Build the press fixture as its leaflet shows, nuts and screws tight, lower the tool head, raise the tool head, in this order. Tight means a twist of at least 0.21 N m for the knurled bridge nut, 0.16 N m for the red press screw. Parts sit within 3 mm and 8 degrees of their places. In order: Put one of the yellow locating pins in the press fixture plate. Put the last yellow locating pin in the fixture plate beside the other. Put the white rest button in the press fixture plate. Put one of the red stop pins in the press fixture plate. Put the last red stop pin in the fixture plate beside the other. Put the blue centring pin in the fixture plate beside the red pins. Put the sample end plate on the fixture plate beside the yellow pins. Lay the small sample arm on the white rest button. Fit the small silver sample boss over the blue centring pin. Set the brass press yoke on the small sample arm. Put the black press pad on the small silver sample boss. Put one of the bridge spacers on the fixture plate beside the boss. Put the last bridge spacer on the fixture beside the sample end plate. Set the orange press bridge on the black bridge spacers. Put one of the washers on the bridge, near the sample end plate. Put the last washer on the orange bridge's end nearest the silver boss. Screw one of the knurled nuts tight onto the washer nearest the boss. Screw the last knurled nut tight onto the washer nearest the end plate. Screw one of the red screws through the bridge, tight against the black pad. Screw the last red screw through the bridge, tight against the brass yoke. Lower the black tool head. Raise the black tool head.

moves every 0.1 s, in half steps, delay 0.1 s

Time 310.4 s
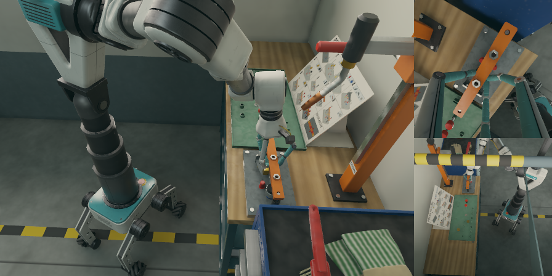C547 R553673387518598494402518503021t500476698i504512695m496512694e492537343

R496528502
R496518502
hold
hold
hold
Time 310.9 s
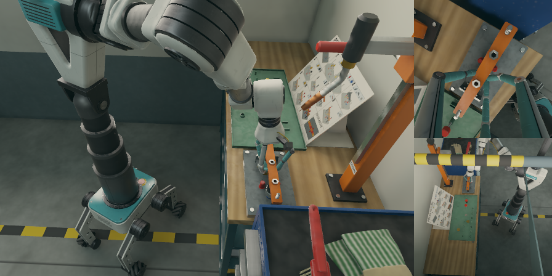C547 R554677387518598494402519503021t500476698i504513695m496513694e495540344

Rt500539485i471477482m529477483
R496496502t500531489i479482488m521482489
Rt500512497i499494499m500494499
R496490502t500495501i518505504m482505505
R496476502t500491502i523507505m477507505e493494499
R495458504t500491501i525507505m475507505e485484496
R494432510i514501502m486501502e474470497
R489418523501502502500t500499500i504498500m496498500e471462500
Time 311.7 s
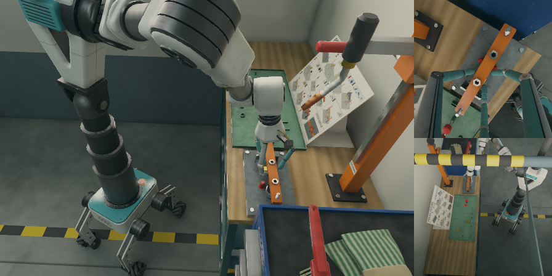C547 R553673387519598495402519503055t500467700i528520700m472519700e492537343

R481430558502508504500t500501500i499497500m501497500e494480507
R474458594503514505500i497498499e529506515
R480482625505516506500t500501500m502499500e563534525
R493496639505518506500e585552535
R502502643505520506500e597566545
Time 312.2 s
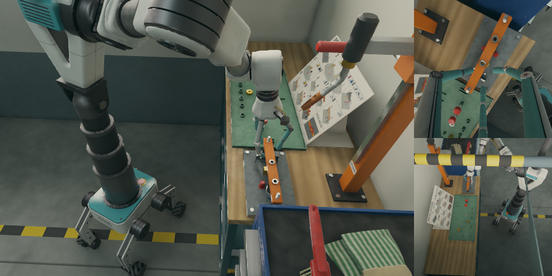C547 R550663403516599495402516510053t500467700i528516699m471516700e497538346

R507504645505520506500e600574552
R509510644503520507500e602584560
R511512645503520507500
R513518644503520505500
R515520643504520505500
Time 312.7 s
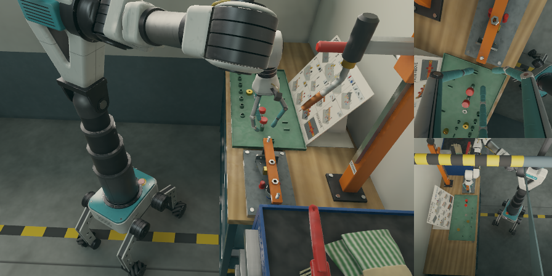C547 R552665432510599496404511525052t500467700i528516699m472516700e517555359

R514520642504520505500
R516520641505520506500
R514520642505520506500
R514522642503520505500
R515522639503518505500
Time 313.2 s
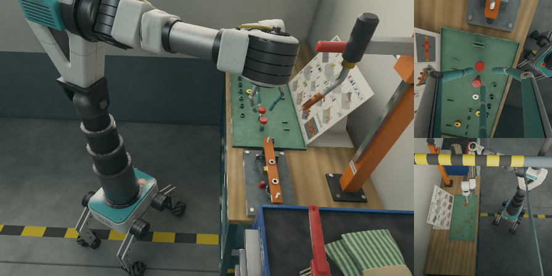C547 R555670462505600498408505539052t500468700i528516699m472516700e532574379

R514526637504518505500
R513540629504518505500
R511558617504516503500
R508576587504512503500e508560587
R504584556503508501500
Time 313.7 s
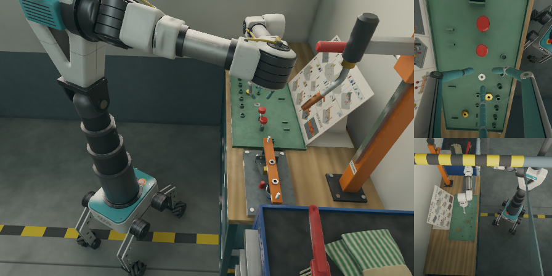C547 R558679489500600499413501550052t500468700i528516699m472516700e537591402

R502574528
R498556510
R497532504
hold
R497502499
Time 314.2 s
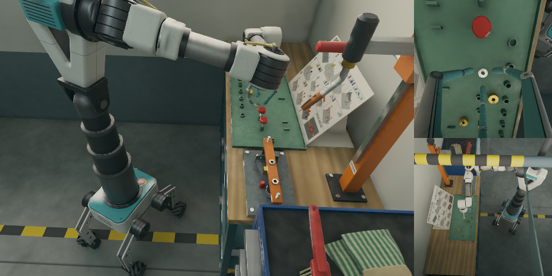C547 R559692494500600500415500552052t500468700i528516699m472516700e537596407

hold
hold
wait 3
R496496497
hold
hold
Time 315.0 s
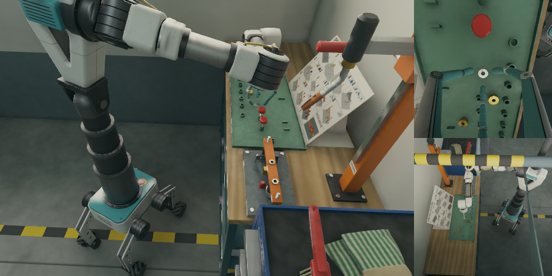C547 R559692494500600500415500552052t500468700i528516699m472516700e537596407

hold
R498506496500502500500t500503500i498499500m503498500
R499516494t500505500i496498500m505497500
R497522495m504498500
R498520496t500508498i490494498m511494497
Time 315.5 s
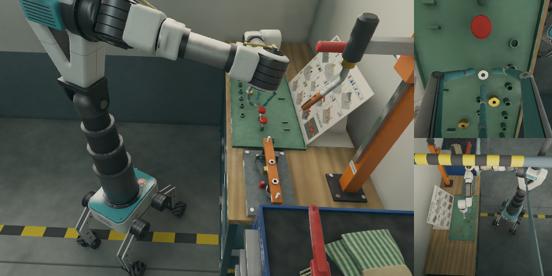C547 R559694493500600500415500553044t500472700i525514699m476514700e537596407

R497512499t500501500i499500500m501500500
hold
Rm495503501
Rt500497501i502501501m496502501
hold
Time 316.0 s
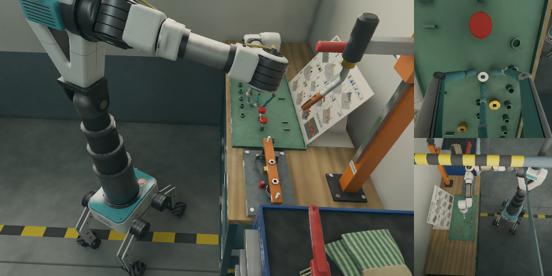C547 R559696493500600500415500553040t500474699i523514699m477513699e537597407

Rm497501501
Rt500505500i496498500m504498500
Rt500511500i491495500m509495500
Rt500512500i490494500m510494500
Rt500507498i491495498m509495498
Rt500512495i484491494m516490494
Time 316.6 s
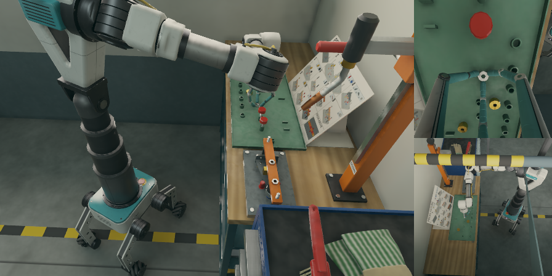C547 R559696493500600500415500553022t500483700i515509699m485509700e537597407

Rt500506498i492495497m508495497
hold
Rt500504499i494496498m507497498
Rt500505498i493495497m508496497
R498500496t500506498i491494497m510495497
R498498496t500507498i490493496m511494496
R498492496t500508498i488493496m512493496
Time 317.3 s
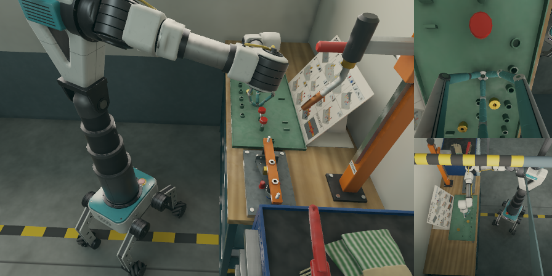C547 R559695493500600500415500553015t500487698i512508698m487507698e537597407

R496480497t500509497i487492495m514493495
R497464499t500510496i486491494m515492494
R496442495t500512496i485490493m517491493
R493418486t500513496i484489493m518491493
R489410459t500514495i482489492m520490492
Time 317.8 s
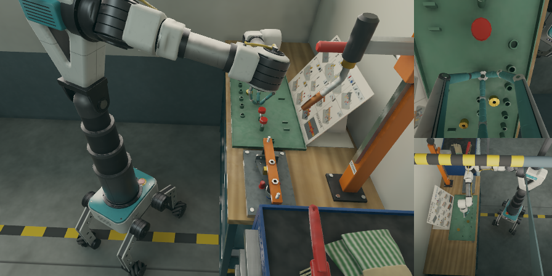C547 R559690493500600500415500553015t500487698i511508698m487506698e537594405

R482414424499500498500t500515495i481488491m521489491
R474430395t500516494i480487490m522488490
R469450375498500496500t500517494i478486490m524488490
R467466365t500518493i477485489m525487488
R468474362498500496500t500519493i476485488m526486488
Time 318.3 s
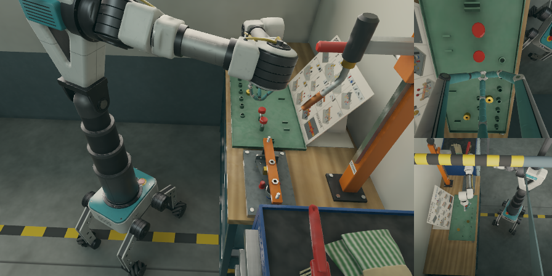C547 R555675475502600500415502553014t500487698i511508698m487506698e534579385

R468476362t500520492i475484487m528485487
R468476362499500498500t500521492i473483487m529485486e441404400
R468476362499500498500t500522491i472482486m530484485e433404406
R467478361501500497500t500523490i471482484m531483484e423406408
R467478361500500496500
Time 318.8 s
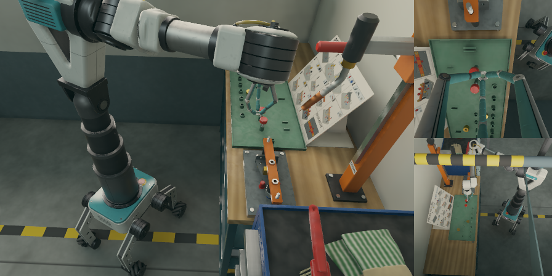C547 R550671446505600500415504553014t500487697i511508698m487506698e522559363

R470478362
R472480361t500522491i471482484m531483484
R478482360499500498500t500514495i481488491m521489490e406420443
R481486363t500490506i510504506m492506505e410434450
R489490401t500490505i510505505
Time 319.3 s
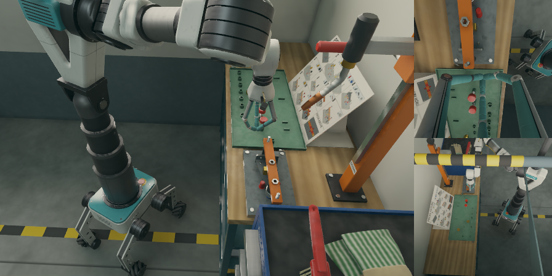C547 R545667418507600500415506553000t500495695i503503695m495501695e502540349

R492494446i509504504
hold
hold
hold
R498498501500500500500t500496500i504502500m496502500
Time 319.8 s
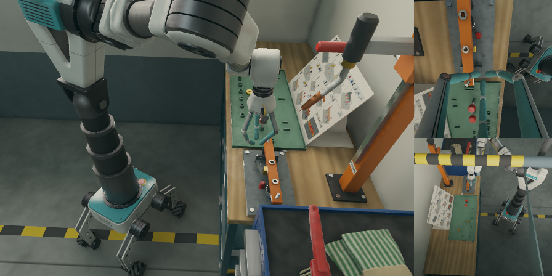C547 R544667408507600500415506553016t500486699i512507699m487507700e498537347

Rt500490500i509505500m492505500
Rt500486500i513507500m488507500
Rt500487500i511507500m489507500
Rm493504500
Rt500497500
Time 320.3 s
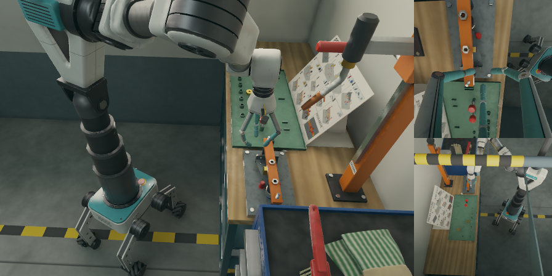C547 R544667408507600500415506553049t500469699i526515700m474515700e498537347

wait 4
R497498504
hold
R497498504
R497498504
hold
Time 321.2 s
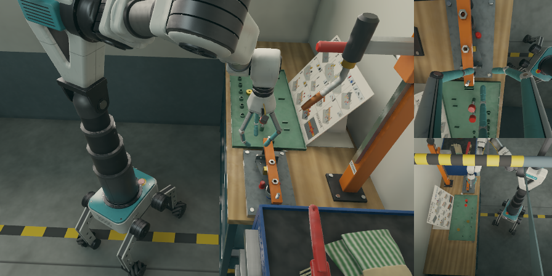C547 R544667408507600500415506553050t500468699i527516700m473516700e498537347

hold
hold
R501484502500498500500
R506472508500494500500
R525472530498482501500
R546482556497468504500
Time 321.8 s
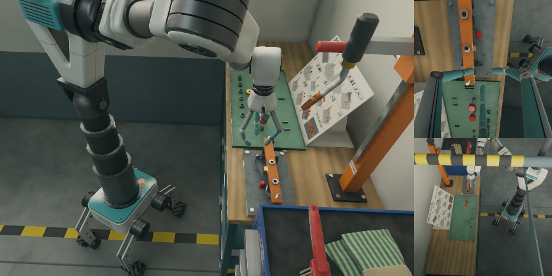C547 R544664409507600500414506551050t500468699i527516700m473516700e498537347

R567492572498454505500e572548539
R584498575499444507500e579562545
R603500559499440507500e577568545
R616508540498442505500
R613532524498450505500
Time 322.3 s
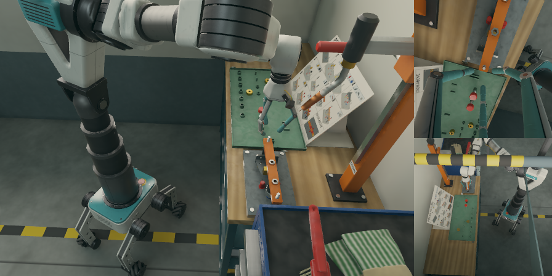C547 R560663421502600500402502519050t500468699i527516700m473516700e513548356

R595562514499458503500
R564582509499472503500
R535588503500484500500
R512574501
R500554500
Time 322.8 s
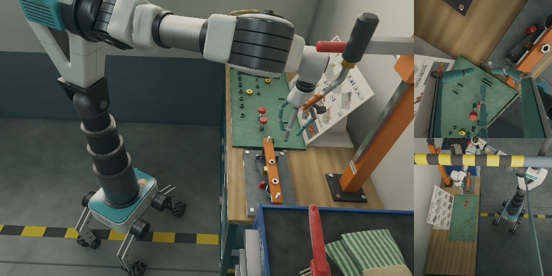C547 R577677424499600500400499495050t500468699i527516700m473516700e523559365

R497530499
hold
R497502499499500498500
hold
hold
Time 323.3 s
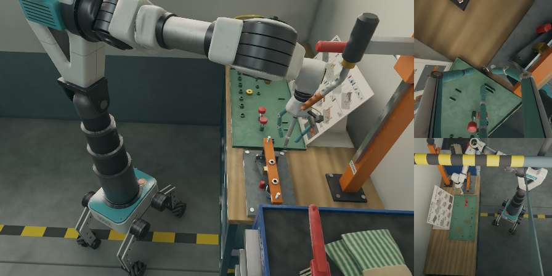C547 R577683424500600500400500495050t500468699i527516700m473516700e524560366

hold
hold
hold
R496496497
hold
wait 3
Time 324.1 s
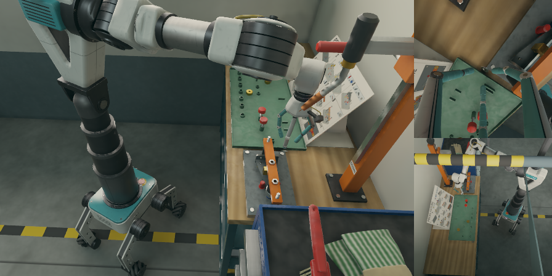C547 R577683424500600500400500495050t500468699i527516700m473516700e524560366

R496480500i499499500m502499500
R496464500500504500500t500509498i489493497m512493497
R495450498498520496500t500502500i498499500m502499500
R495448498496540495500t500506499i492495498m508495498
R496460497492562493500t500498501i504502501m495503501
R494476496491576491500
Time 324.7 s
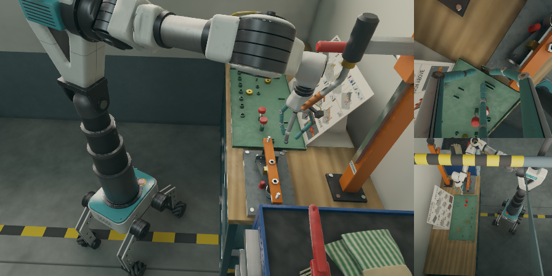C547 R577676424502600498400502508035t500474698i520512698m481511698e522557364

R496490495489582490500
R496496495489586490500i502501501e508516507
R496498497489586490500
R496498497490586489500
R496496497490586489500
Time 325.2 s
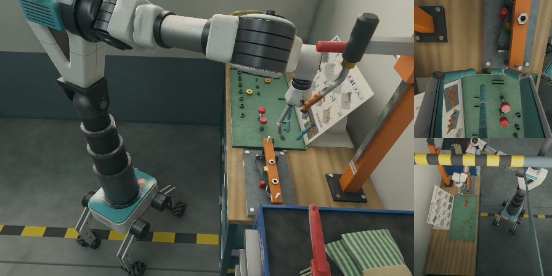C547 R576674422505599489422511562043t500472699i525514700m476514699e523559365

R496498495489588490500
R496500497489588490500
R496506497489588490500
R497520495489586490500
R497536495490580489500
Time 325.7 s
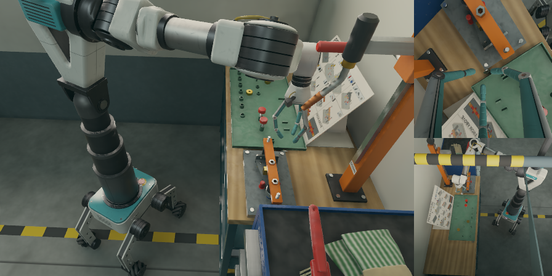C547 R576675421501598479474521594043t500472699i525514700m476514699e526563369

R498556496492564493500
R496566497495546494500
R497560499496526497500
R496546497
R497526499499504498500
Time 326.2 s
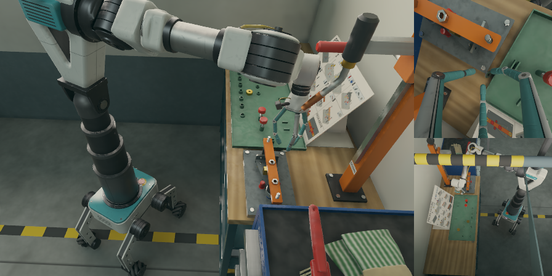C547 R576686420496597475511526596043t500472699i525514700m476514699e530570374

R497512499
hold
hold
hold
Rt500512500i500501500m499500500
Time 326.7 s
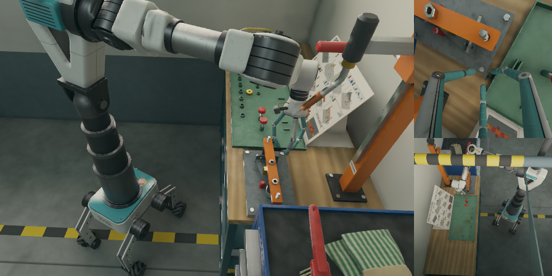C547 R576689420497597474512526596043t500472699i525514700m476514699e530571375

Rt500518497
Rt500523493
Rt500523491
Rt500522490
Rt500521489
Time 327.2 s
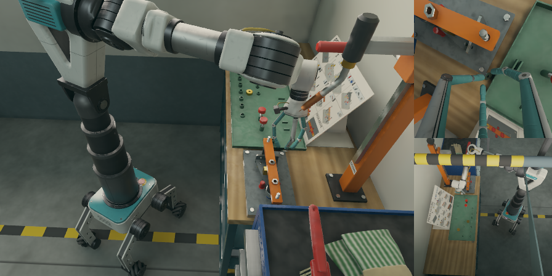C547 R576689420497597474512526596029t500506690i524515700m475514699e530571375

Rt500520488
Rt500519487
Rt500518486
Rt500517485
Rt500515487
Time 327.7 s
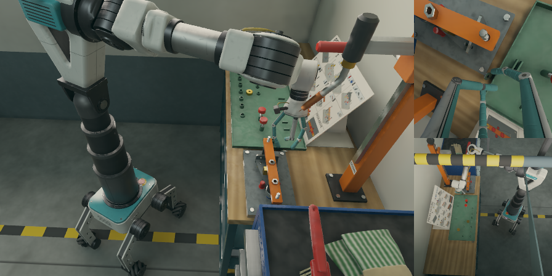C547 R576689420497597474512526596050t500537668i524515700m475514699e530571375

Rt500513489
Rt500511491
hold
R496504500
R496518500502500499500
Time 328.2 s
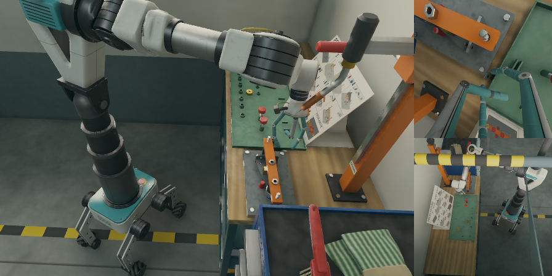C547 R576689420497597474512526596061t500553654i524515700m475514699e530571375

R495528498
R496530495
R496524495
hold
hold
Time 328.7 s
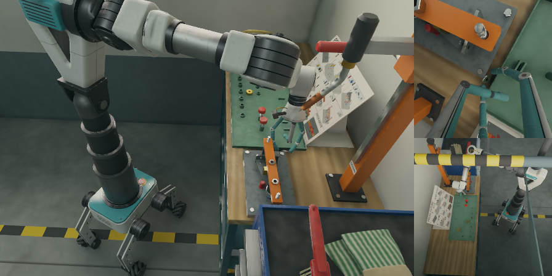C547 R575695420497597475512525596061t500553654i524515700m475514699e531573376

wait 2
Ri494496501m506497501
Ri492495499m507496500
Ri492495499m508496500
Ri491494498m509495499
Ri491495498m509495498
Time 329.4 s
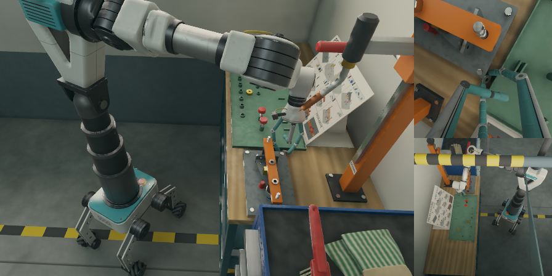C547 R575695420497597475512525596051t500553654i518510699m481510700e531573376

Rm509496498
Ri492499498m509499498
hold
hold
R497486499
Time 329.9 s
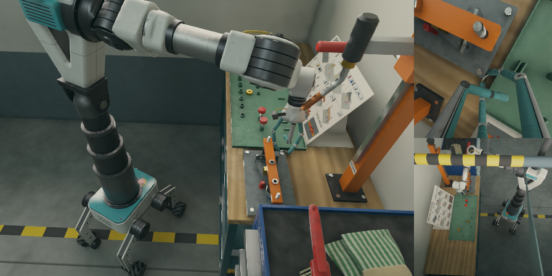C547 R575695420497597475512525596049t500553654i518508699m482508700e531573376

R497476499
R497466499
R497462499
R497464499
R498468501
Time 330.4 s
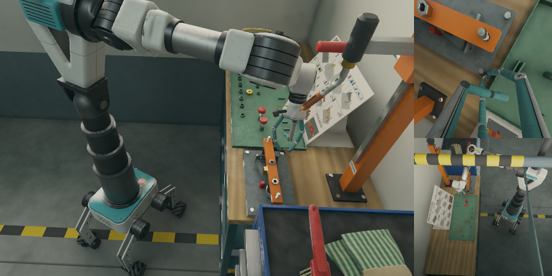C547 R575690420497597475512525596049t500553654i518508699m482508700e530570374

R496478502
hold
hold
hold
R497482499
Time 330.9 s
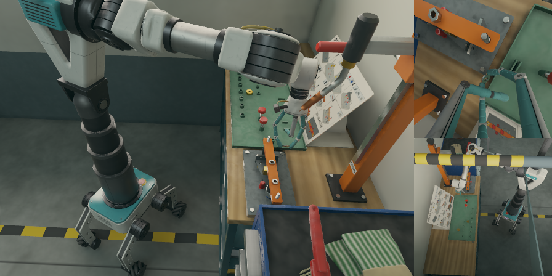C547 R575687420497597475512525596049t500553654i518508699m482508700e529569374

R497466499
R497442499
R496426497
R497412499501498502500e489482481
R495408498500492504500
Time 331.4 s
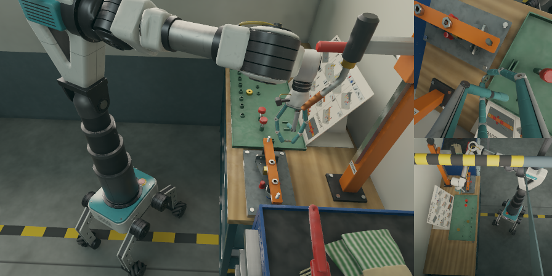C547 R575676420497597475512525596049t500553654i518508699m482508700e527565371

R493418499496476511500
R488434499495460518500
R485458501494444525500
R483476501493434528500
R480490500492430530500
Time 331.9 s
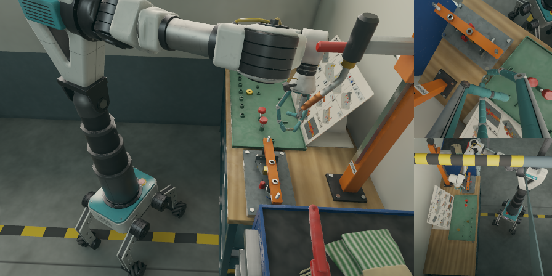C547 R573664420493596471481527594049t500553654i518508699m482508700e527564370

R482496500493428532500
R482500500494428534500
R483500501496430533500
R482500500497430535500
R480500500497430537500
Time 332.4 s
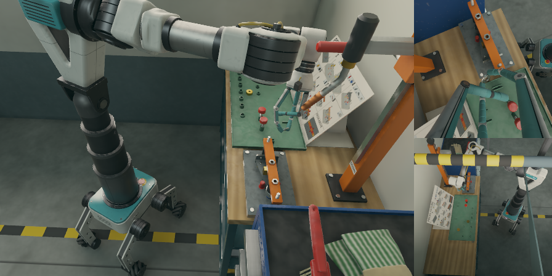C547 R570664419488592463432520571049t500553654i518508699m482508700e529567373

R480500500498430538500
R480500500498432538500
R482500500499434540500
R481500498502434541500
R482502500504436545500
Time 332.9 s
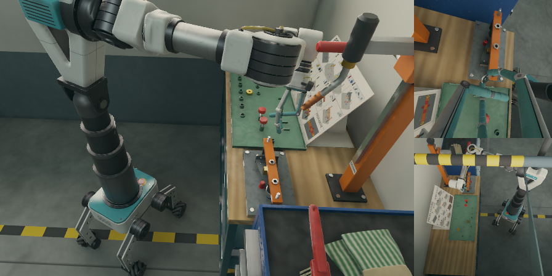C547 R566664419483588455405496530049t500553654i518508699m482508700e531571377

R481502498504436547500
R482502500505438548500
R482502500507438548500
R482500500507438548500
R480500500507440548500
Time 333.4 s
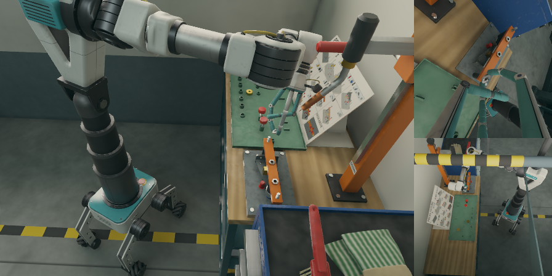C547 R563665418475582449408463485049t500553654i518508699m482508700e533575381

R480500500507440548500
R480502500506440550500
R480502500506440550500
R480502500506440550500
R480504500507440548500
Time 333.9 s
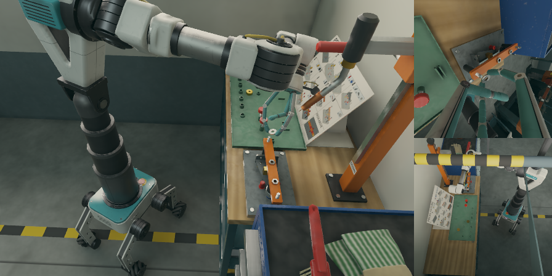C547 R559665418471575441441438449049t500553654i518508699m482508700e534580385

R481508498506442546500
R484514499505456533500
R488520499503474521500
R493518499
R496512500
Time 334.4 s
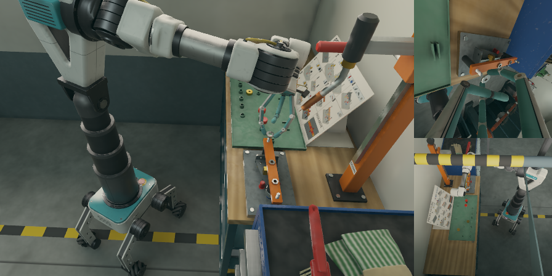C547 R557668417472571435472430435049t500553654i518508699m482508700e535584388

R497506499
hold
hold
hold
R496502500502500499500
R496506500
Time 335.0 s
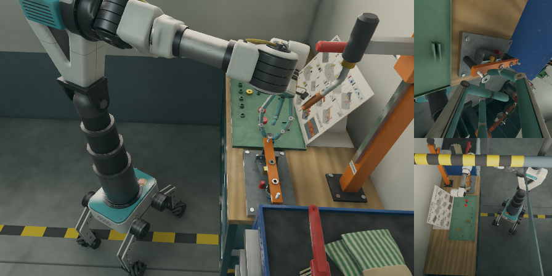C547 R557670417472571435473430434049t500553654i518508699m482508700e535584388

hold
R497502499502500499500
hold
hold
hold
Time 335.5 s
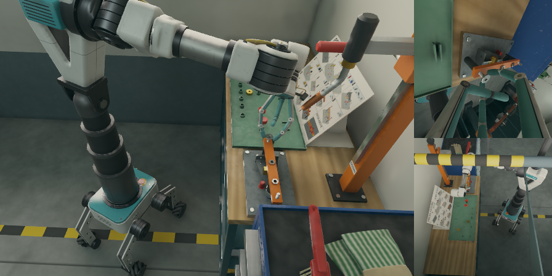C547 R557671417472572436472430434049t500553654i518508699m482508700e535584388

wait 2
R496494502502500499500
hold
R496496502501500497500
R498502501
R497506499
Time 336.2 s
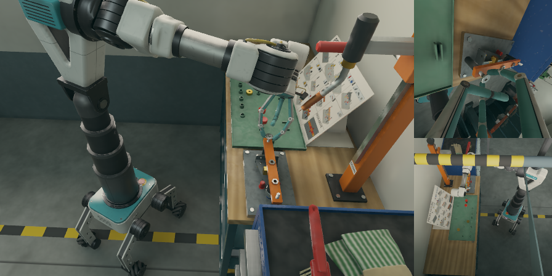C547 R557671418473573437472431433049t500553654i518508699m482508700e535584388

R497506499
R497504499
hold
hold
hold
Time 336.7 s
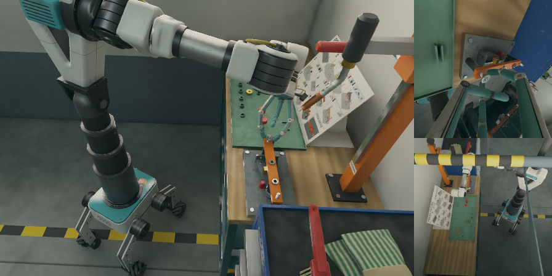C547 R557672418473573437472431433049t500553654i518508699m482508700e535584388

R497504499
R496510500
R496514500
R497514499
R497510499
hold
